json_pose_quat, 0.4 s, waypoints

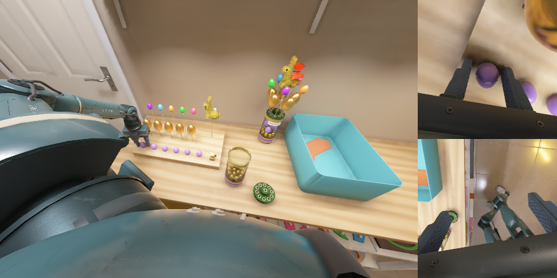R 409 -378 484, -1 0 -100, -70 -72 1, 110. L 282 635 45, 0 1 -100, 64 -77 -1, 43. Base. Head 37 46. Camera 94 49 604, 56 42 -72, 60 -80 0
{"right": {"position": [0.409, -0.378, 0.484], "rotation": [0.002, 0.926, -0.377, -0.003], "gripper": 0.110}, "left": {"position": [0.282, 0.635, 0.045], "rotation": [0.006, -0.941, -0.338, -0.001], "gripper": 0.043}, "base": [0.000, 0.000, 0.000], "head": [0.647, 0.801]}

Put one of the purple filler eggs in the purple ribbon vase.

{"right": {"position": [0.409, -0.377, 0.484]}, "left": {"rotation": [0.005, -0.941, -0.338, -0.002], "gripper": 0.028}}
